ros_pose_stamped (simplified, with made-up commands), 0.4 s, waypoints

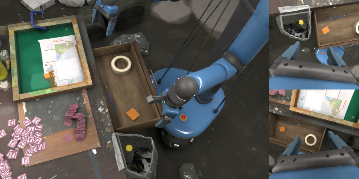R 553 -161 300, 28 16 -94, 43 -90 -3, 94. L 430 310 265, 19 -11 -98, -33 -94 4, 94. Camera 708 645 1129, -21 -46 -86, -95 29 8
right_pose: {position: {x: 0.5532, y: -0.1615, z: 0.2995}, orientation: {x: -0.962, y: -0.215, z: -0.159, w: 0.050}}
right_gripper: {position: 0.0940}
left_pose: {position: {x: 0.4298, y: 0.3101, z: 0.2655}, orientation: {x: 0.980, y: -0.165, z: 0.101, w: 0.037}}
left_gripper: {position: 0.0940}

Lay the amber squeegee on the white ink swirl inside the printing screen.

right_pose: {position: {x: 0.5375, y: -0.0717, z: 0.2814}, orientation: {x: -0.893, y: -0.385, z: -0.187, w: 0.138}}
left_pose: {position: {x: 0.4044, y: 0.3302, z: 0.2697}, orientation: {x: 0.985, y: -0.127, z: 0.111, w: 0.029}}
